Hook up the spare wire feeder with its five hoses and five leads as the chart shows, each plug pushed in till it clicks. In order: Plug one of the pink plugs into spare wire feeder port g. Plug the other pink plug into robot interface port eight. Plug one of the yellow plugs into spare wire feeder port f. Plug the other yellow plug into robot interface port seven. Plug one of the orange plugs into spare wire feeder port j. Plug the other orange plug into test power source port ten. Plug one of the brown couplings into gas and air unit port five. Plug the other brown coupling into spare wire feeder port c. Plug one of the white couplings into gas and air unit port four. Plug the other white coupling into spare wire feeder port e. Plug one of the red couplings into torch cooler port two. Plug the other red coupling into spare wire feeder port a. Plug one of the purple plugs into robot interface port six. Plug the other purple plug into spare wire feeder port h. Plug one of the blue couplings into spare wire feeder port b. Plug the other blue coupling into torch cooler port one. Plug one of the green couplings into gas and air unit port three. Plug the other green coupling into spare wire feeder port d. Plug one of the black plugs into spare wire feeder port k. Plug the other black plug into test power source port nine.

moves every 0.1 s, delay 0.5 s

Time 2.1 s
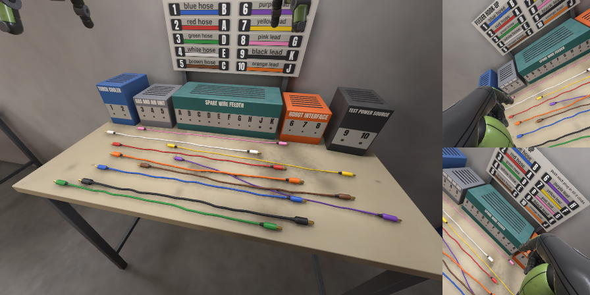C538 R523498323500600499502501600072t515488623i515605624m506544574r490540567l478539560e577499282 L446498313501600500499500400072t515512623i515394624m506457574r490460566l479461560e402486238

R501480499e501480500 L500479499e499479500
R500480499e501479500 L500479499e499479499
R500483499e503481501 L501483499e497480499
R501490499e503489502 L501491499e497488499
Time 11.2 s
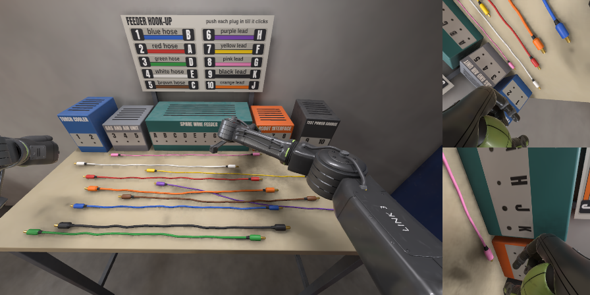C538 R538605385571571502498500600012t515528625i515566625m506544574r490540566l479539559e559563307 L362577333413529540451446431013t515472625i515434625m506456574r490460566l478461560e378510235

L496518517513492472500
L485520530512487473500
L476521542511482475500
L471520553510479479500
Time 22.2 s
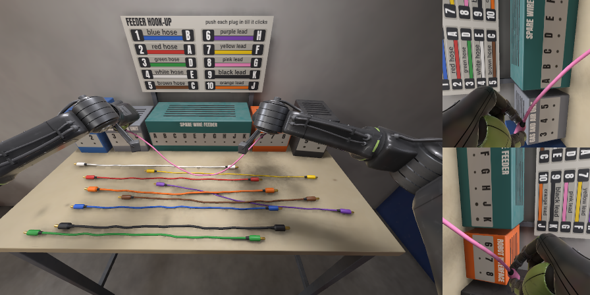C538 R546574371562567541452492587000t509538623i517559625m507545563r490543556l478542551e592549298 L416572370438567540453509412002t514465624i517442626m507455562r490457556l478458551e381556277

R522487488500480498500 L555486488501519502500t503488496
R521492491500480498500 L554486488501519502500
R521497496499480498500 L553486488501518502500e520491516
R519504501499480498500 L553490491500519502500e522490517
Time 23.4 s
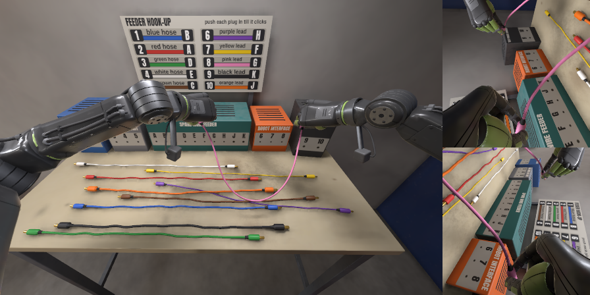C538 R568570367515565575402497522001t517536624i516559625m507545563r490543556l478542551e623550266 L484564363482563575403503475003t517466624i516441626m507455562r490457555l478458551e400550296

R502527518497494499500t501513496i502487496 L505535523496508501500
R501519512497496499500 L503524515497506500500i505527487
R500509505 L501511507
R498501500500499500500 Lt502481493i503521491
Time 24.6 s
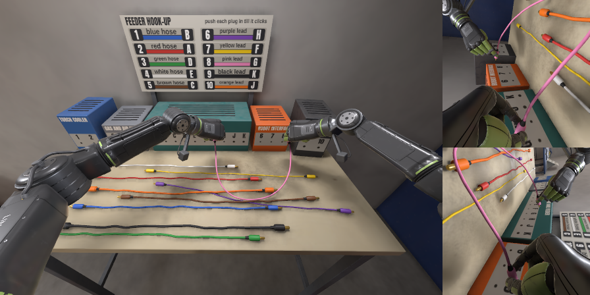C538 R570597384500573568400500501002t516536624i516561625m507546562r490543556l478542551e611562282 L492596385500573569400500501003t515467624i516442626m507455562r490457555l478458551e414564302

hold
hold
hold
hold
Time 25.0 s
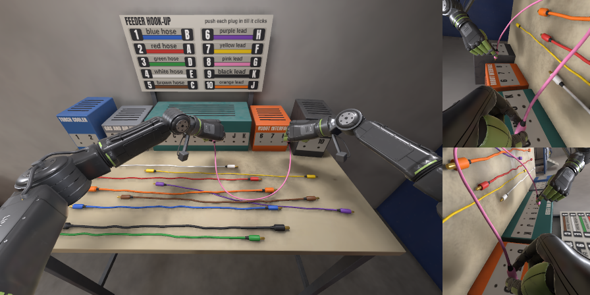C538 R569597385501573568400500501002t516536624i516561625m507546562r490543556l478542551e611562282 L492596385500573568400500501003t516467624i517442626m507455562r490457555l478458551e413564302

R500509502499497500500t500513496m500500501 L498510503498502500500
R502520506498495500500 L498521506496503500500
R502525508497495500500 L498526508496503500500
R501521509498496500500 L498522509497502500500
R500515508 L498518509
R499511507 L499512508
R499505504 L499506504
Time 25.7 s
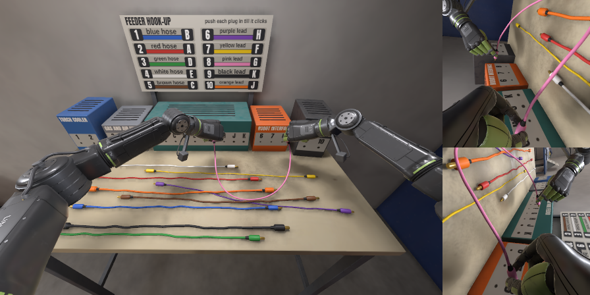C538 R570598385500573568400500500002t515536624i516561625m507546562r490543556l478542551e610563283 L491598386501574568400500502003t516467624i517442626m507455562r490457555l478458551e414565302

hold
hold
hold
hold
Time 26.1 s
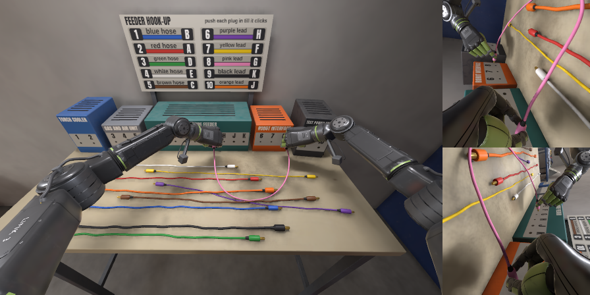C538 R570608389495575566400499494002t514536624i516561625m507546563r490543556l478542551e603567288 L491608389503577564400500505003t516467624i517442626m507455562r490457555l478458551e419570303

Lt501487496i501511496
L499497499
R499498498
hold
L499499498500501500500
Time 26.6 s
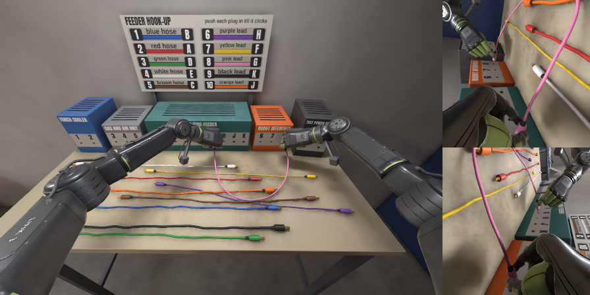C538 R570610391496575566400499494002t514536624i516561625m507546563r490543556l478542551e601568290 L491610391503577564400500505003t516467624i517442626m507455562r490457555l478458551e421571303

hold
hold
hold
hold
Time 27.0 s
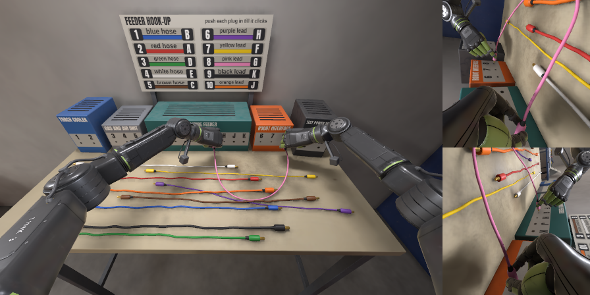C538 R570610391496575566400499494002t514536624i516561625m507546563r490543556l478542551e601568289 L491610391503577564400500505003t516467624i516442626m507455562r490457555l478458551e421571303

R499498499499501500500 L500499500
R498498500498502500500 L500500501500501500500
R498498501 L500500501
R498498501 L499499501
R499498502 L499498502
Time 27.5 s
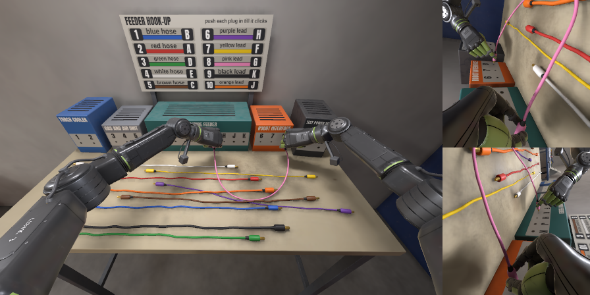C538 R570610391496575566400499494002t514536624i516561625m507546563r490543556l478542551e601568289 L491610391503577564400500505003t516467624i516442626m507455562r490457555l478458551e421571303

R499498503 L499498504
R499499504 L500499504
R499499504 L500499504
hold
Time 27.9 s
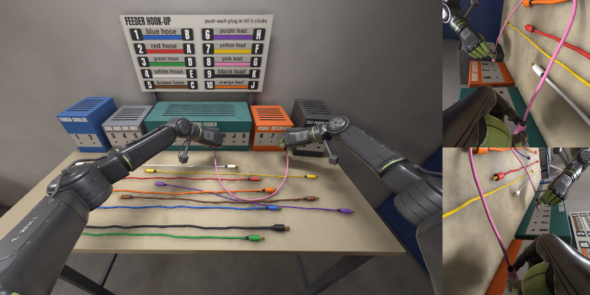C538 R570610391497576564400499496002t514536624i516561625m507546563r490543556l478542551e600568290 L491610392504577564400500506003t516467624i516442626m507455562r490457555l478458551e422571304

Rt502516494i503484495 Lt500485495i502513495
Rt502519492i503482493 Lt500483494i503516494
Rt502522491i503479491 Lt500480492i503519492
Rt502524490i504476490 Lt500477491i504522491
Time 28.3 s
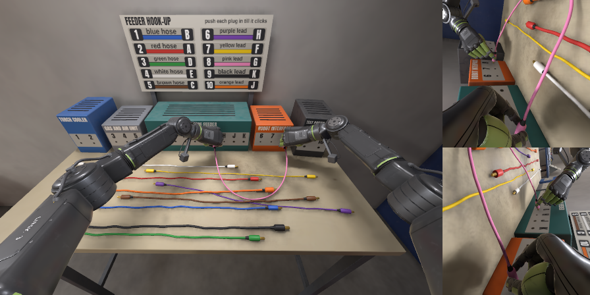C538 R570610393497576564400499496002t515536624i516561625m507546563r490543556l478542551e598567292 L491610394504577564400500506003t517467624i516442626m507455562r490457555l478458551e424571304

Rt503527488i505474488 Lt501475490i505524489
R499499500501500500500t504531486i506470486 L498499500t502470486i506529485
R501499500504500500500t504533484i506468484 L496499500504500500500t502468485i507531484e495500499
R502499500507499500500 L495499500508500500500t502468484i507532483e490502497
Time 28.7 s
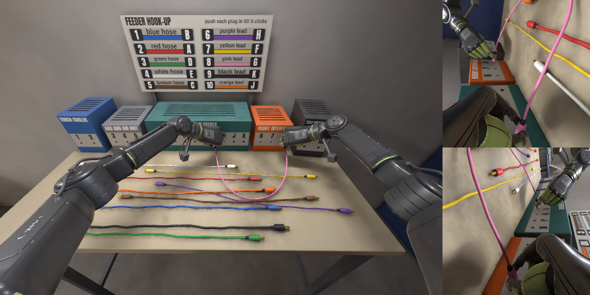C538 R570610394497576564400499496001t515536624i516561625m507546563r490543556l478542551e597567293 L491610394504577564400500506003t517466624i516442625m507455562r490457555l478458551e425571305

R502499502508499500500i506468483 L495499502509500500500e492505497
R501498504507500500500 L496500505508500500500e497505498
R500499506504500499500 L496500507
R500498509 L496499509
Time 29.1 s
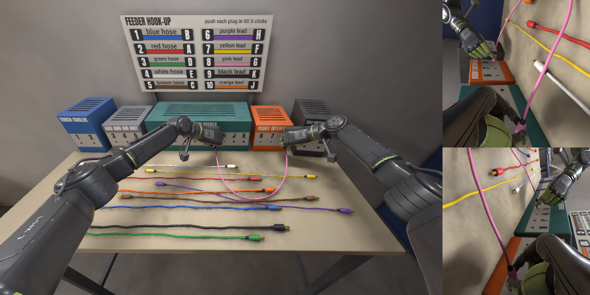C538 R570610394497576565400499496001t515537624i516560625m507546563r490543556l478542551e597567293 L491610394504576564400500506002t517465624i516442625m507455562r490457555l478458551e425571305

R500498511 L496499511
R500499512 L496500512
R500499510501501500500 L496499510
Lt500469485
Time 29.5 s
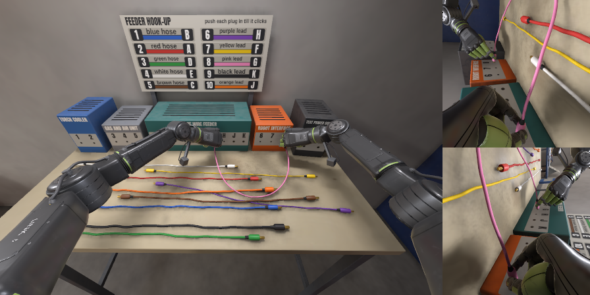C538 R571609395496569572400500494001t515537624i517560625m507546563r490543556l478542551e599570291 L491610396504569572400499507001t517465623i516442625m507455562r490457555l478458551e421572304

hold
hold
hold
R500500503t501517493i502483493e504496497 L498499503t499484494i503518493
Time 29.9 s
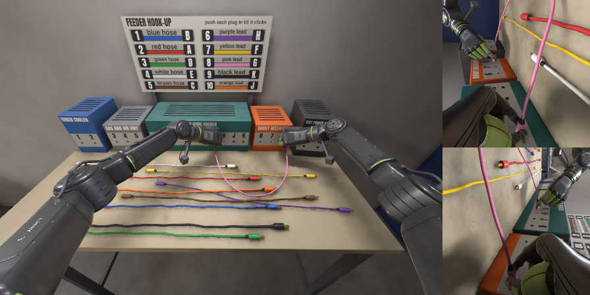C538 R571609398496569572400500494001t516537624i517560625m507546563r490543556l478542551e595570295 L491610398505569572400499507001t518465623i516442625m507455562r490457555l478458551e424573306

R499500498t499500500i500499500e511498493 L499499498t500501500i500501500
R498500498t500498500i500502500 L499499498t500502500i500498500
R498498498t500496500i500504500 L499498498t500503500i499496500
R499489495t500492500i500506500m500500502r500499502l500499501 L499490495t499506500i499493499m500500502r500501502l500501501
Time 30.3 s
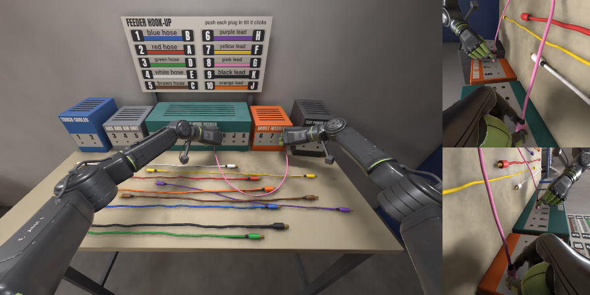C538 R571609398496569572400500494001t517537624i517560625m507546563r490543556l478542551e595570295 L491610399505569572400499507001t518465623i516442625m507455562r490457555l478458551e424573306

R499477491501501500500t499492500i499505500m500499506r500497503l501497503 L499479491t498506501m500503504r500502506l501503503
R499466482501505500500t499495500i499501500r500499505l500499504 L499468482501496499500t498504501i500496500m500500505r500501504l500501504
R500462474500510500500m499500506r500499503l500499503 L497464475500492500500t499501500m500502506r500503504l500501503
R502469471501516500500m499499505r500501505l501499506 L490470473500486500500m500500507r500501505l500499504
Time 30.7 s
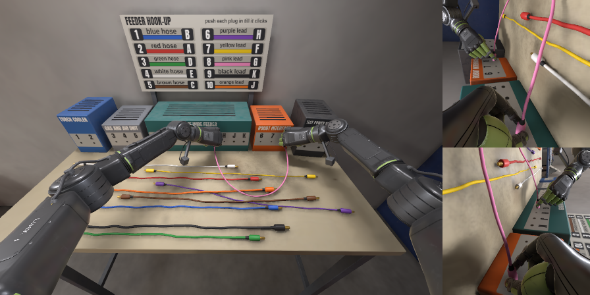C538 R571610396496569573400500495004t516534624i516562625m507546563r490543556l478542551e598569291 L491610397504569572400499507005t518467624i516440626m507455562r490457555l478458551e422572304

R503481474503521501500r500499505 L482479476500480499500i500501500l501501504
R502492478503522502500m500499503r500499505 L476490482499478499500m499499504r500499503l501501504
R502497483503520503500r500500502 L474495488499479499500t499500500r500500502
R503500485503520503500r500500501 L472500491499480499500r500500501
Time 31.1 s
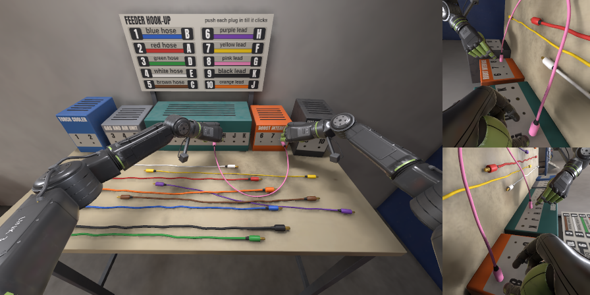C538 R571600391500568573400500500014t515527624i516567625m507545568r490541560l478540554e605566287 L491601391502568573400499503014t516473624i515433625m507456567r490459560l478460554e418568302

R505502486503521503500 L470501492500480499500e490502494
R506502486503522502500 L469502491500479499500e491503494
R507502486503524502500 L467503490500477499500e493504495
R507503486502526502500 L465505490500476499500e495505496
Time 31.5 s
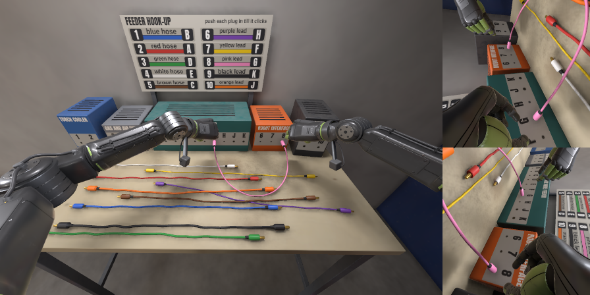C538 R573593381521566572404499529013t515527624i515567625m506543573r490540566l479539559e617558275 L482593383482569570403499476013t516473624i515433625m506457573r490460565l479461559e408563300

R507504487501526502500 L464506491500475500500
R507505488500526502500 L464507491499475500500
R507507488499526502500 L464507491499476500500
R508508487498526501500 L464508491500476500500
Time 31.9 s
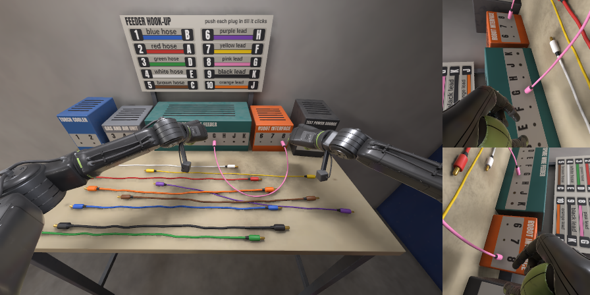C538 R576595375540564565418494556013t515527624i516566625m506543574r490540566l479539559e620559270 L469595379463569562415500448013t515473624i515433625m506457574r490460566l479461559e403565297

R508508488496525501500 L464509491500475500500
R508509489495525502500 L464510491499475499500
R509510489495525502500 L464510492499476499500e499501499
R509510489495524502500 L465511492499477500500
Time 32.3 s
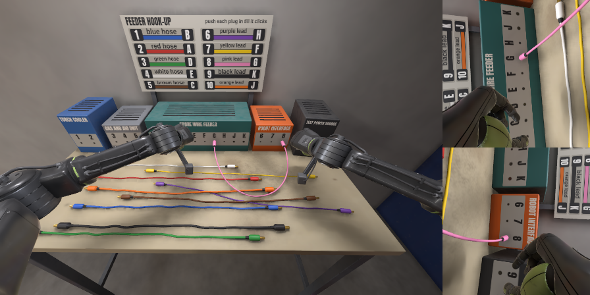C538 R581598369560566546445491583013t515527624i516566625m506543574r490540566l479539559e618564272 L453598375444570544439500421013t515473624i515433625m506457574r490460566l479461559e401567295

R507508491496520501500 L472508493500481500500
R504505493497514501500e489500511 L481506494500487500500
R502502496498507500500e494496507 L490502497500493500500
hold
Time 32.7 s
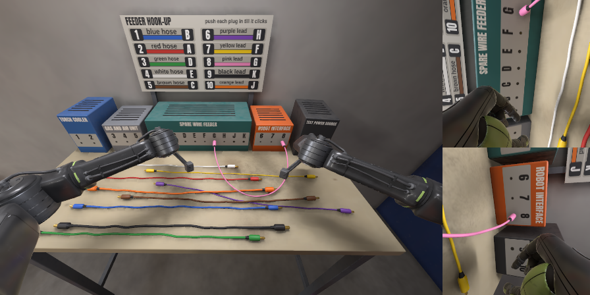C538 R585602363570569519479495598013t515527624i516566625m506543574r490540566l479539559e613567279 L437602370433571521471500404013t515473624i515433625m506457574r490460566l479461559e400570294

R500499499500500500500 L500498499
hold
hold
hold
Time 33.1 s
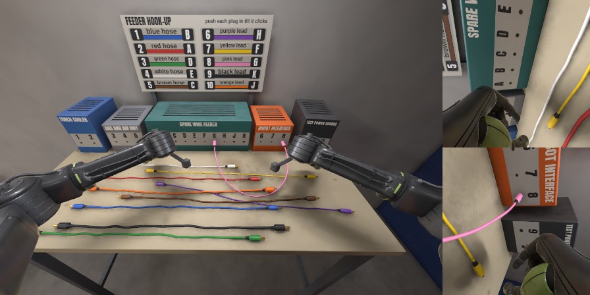C538 R588605359571571496505500600013t515527624i516566625m506543574r490540566l479539559e608569284 L427606367430571504495500400013t515473624i515433625m506457574r490460566l479461559e400570293

L501499499
R501500499
hold
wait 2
R499509499 L500510500
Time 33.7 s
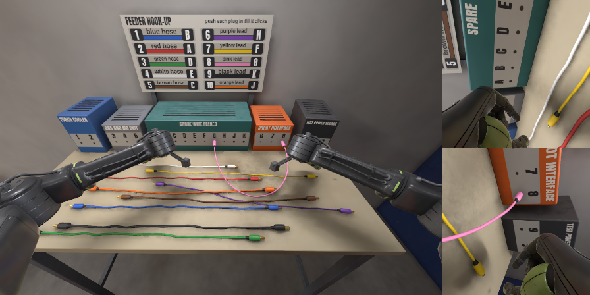C538 R588605359571571496505501600013t515527624i516566625m506543574r490540566l479539559e607568285 L426606367430571503496500400013t515473624i515433625m506457574r490460566l479461559e400571293

R499520499 L500521500500501500500
R500529499 L500530500
R500530499501500500500 L500533500
R499527499 L500530500
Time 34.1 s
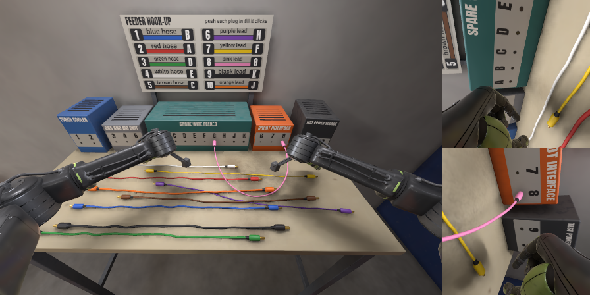C538 R588606359571570496505501600013t515527624i516566625m506543574r490540566l479539559e607568284 L427606367430571503496500400013t515473624i515433625m506457574r490460566l479461559e400571293

R499522499 L500523499
R499513499 L500513499
R500506498 L500506499
L499502499500501500500i500501500
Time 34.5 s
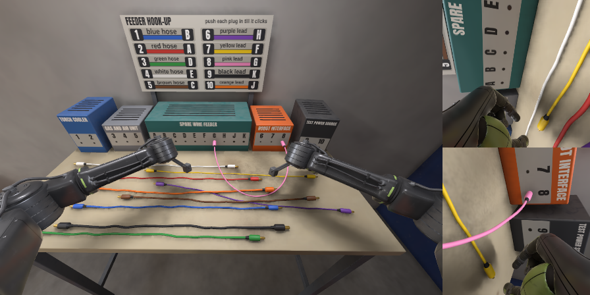C538 R588613359571570496505501600013t515527624i516566625m506543574r490540566l479539559e607571284 L427614368430571503495500400013t515473624i515433625m506457574r490460566l479461559e400574293

Rt501501500 Lt501496499i500505499m500500499r500500499l500500499
Rt501505499i500495499r500500499 L499502499t502491499i502509498m500500497r500500497l500500497
Rt501509498i501491498m500500497r500500497l500500498 Lt502490498i502511497l501500497
Rt502513497i502487497l501500497 Lt502490498i502511497m500500497r500500497
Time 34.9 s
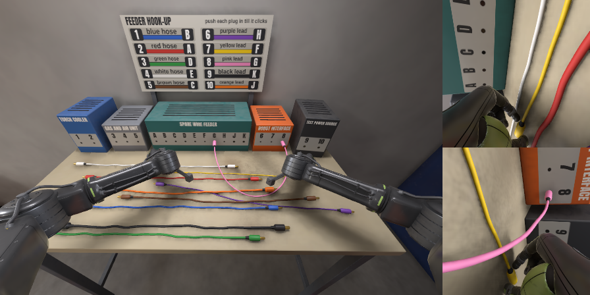C538 R588623359571570496505500600013t515527624i516566625m506543574r490540566l479539559e606576284 L427624368430571503495500400013t514473624i515434625m506457574r490460566l479461559e402579292

R501500500t503519494i503481493m500500497r500500497 Lt503484494i503518493m500500497r500500497l501499498
R501499500t503522491i504477490m500500497r500500497l501501497 L498501498t503478491i504523490m500500497l500500498
Rm500500497r500500497 Lm500500497r500500497l500500498
Rt503522491i504477490m500500497r500500497l500500498 Li503523490m500500497r500500497l500500498
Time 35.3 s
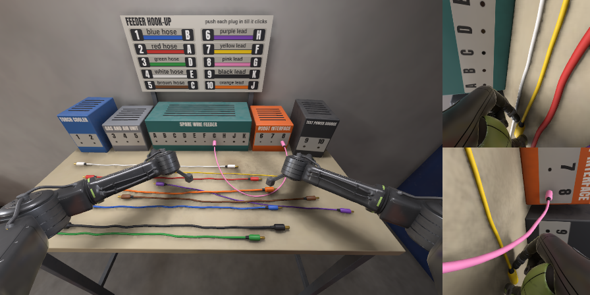C538 R588623359571570496505500600011t514528624i515566625m506543574r490540566l479539559e606576284 L427624368430571504494501400009t514470623i515436625m506457572r490460565l479461558e402579292

Rm500500497r500500497l500500498 Lm500500497l500499498
Rm500500497l500500498 L501503498t504480492i500524490m500500497r500499498l500499498
R500493499t503519493i504480492m500500497r500501498l500501498 L500498497i501523490m500499498
R499486498t503522491i504478490m500501498 L501490496
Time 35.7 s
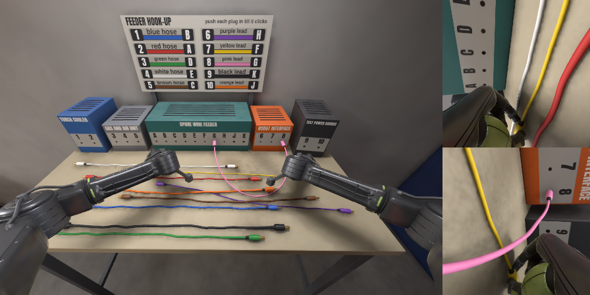C538 R588623360571570497505500600001t515535622i516560624m506543570r490540562l479539556e605576284 L426624369430571505494501400001t515464622i517440624m506457568r490460561l479461555e402579292

R497474493t503515495i503484494m500501498r500501498l500501499e504488501 L502475493t505481493i502520492m500499499r499499499l500499499e496488502
R494466487t501507498i498492497l500501499e506484500 L505465487t504489497i502512496m500499499e495484502
R494466478t503508498i497490497m500501499r499501499 L505465478t503492498i502509497e492486499
R496470471t503512496i500488496l500501499 L503469471t501491497r500499499l500499499
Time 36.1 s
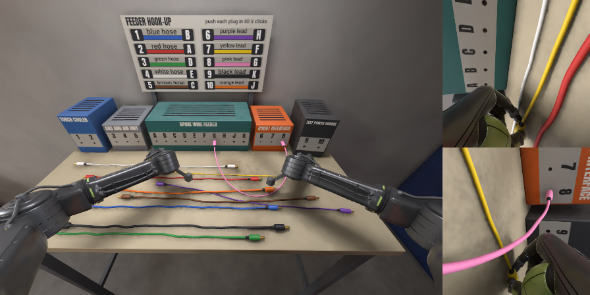C538 R588623360571570496505500600001t515535623i516559624m506543566r490540559l479539553e605576284 L426623369430571505494501400000t514464622i519441624m506457565r491460558l479460553e401579292

R499473468t502510497i501491497r499502499 L501472467t501488496i502512496
R499474466t502513496i502488496 L500474465t501485494i502515494r500498499
R499476465t502515495i503485494 L500475464t501482493i503518492
R499477466t502518493i503482492 L499476466t501480492i503520491
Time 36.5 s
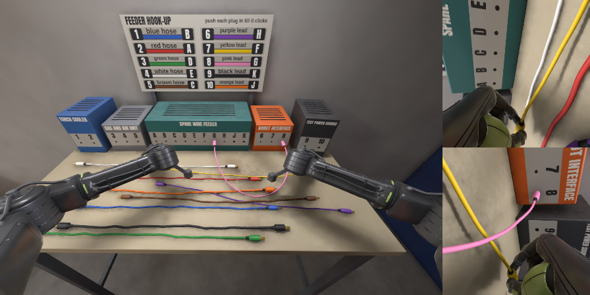C538 R587614357571571497505500600002t514535623i517560624m506544563r490541557l478541552e607572283 L428615365430571504494500400002t516465623i516441624m506455563r490459557l478459551e400575292

R499480472t502520492i503480491 L500480472t502477491i504523490
R500485479t503523490i504478490 L500485479i504522490
R500492489 L500492489t502475490i505524490
Rt502521492i504479492 Lt502479491i504521491
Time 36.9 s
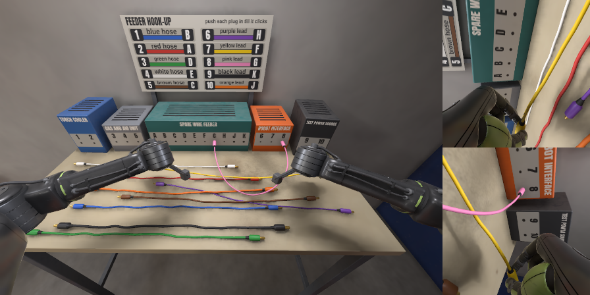C538 R586603344571571497505500600002t516535623i516560625m506545562r490543556l478542551e613568279 L429603353430571505494500400003t517465623i516441624m506455563r490458556l478458551e394571289

Rt501513496i501486496 Lt501487496i502514495
Rt500509498i499490497 Lt500492498i502510497
Rt502509497
Lt500490497
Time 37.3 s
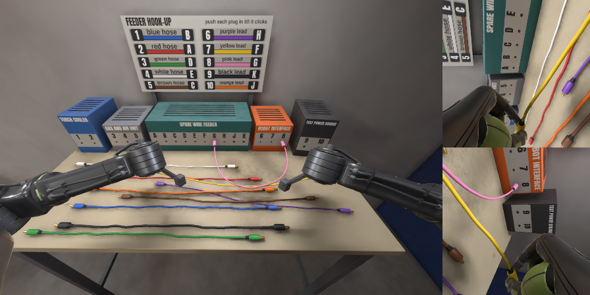C538 R586595333571570497505500600002t516535623i516559624m506545562r490543556l478542551e617565275 L429595341430571505494500400002t516465623i516441624m506455563r490457556l478458550e391569287

Lt501488496i501511496
hold
hold
hold
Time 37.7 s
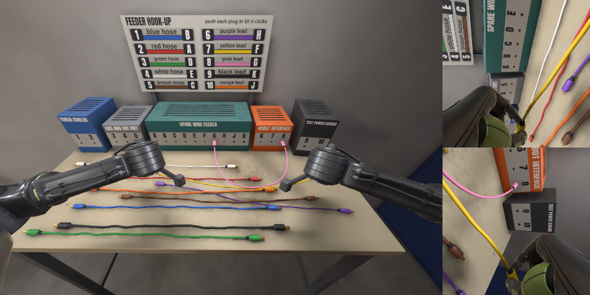C538 R585594332571570496505500600002t515535623i516560625m506545563r490543556l478542551e617565275 L429594340430571504494500400003t516466624i517441625m506455562r490457556l478458550e391569287

hold
hold
R497485498503496500500 L503486498503504500500e498491500
R495470497506490500500 L508472497506509501500
